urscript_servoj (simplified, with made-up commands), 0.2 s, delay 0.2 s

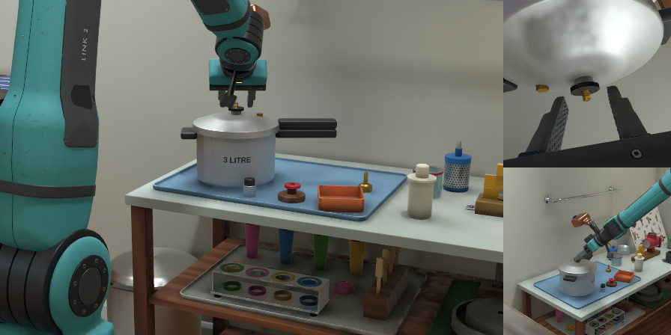R joints 15 6 125 77 22 -96, 759 -103 175, 72 18 -67, -24 97 0, 46. Camera -851 -454 488, 95 19 -27, 20 -98 1
servoj([0.2600, 0.1074, 2.1741, 1.3395, 0.3783, -1.6787])
rq_move(149)

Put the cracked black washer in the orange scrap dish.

servoj([0.2574, 0.1225, 2.1767, 1.3853, 0.3738, -1.7265])
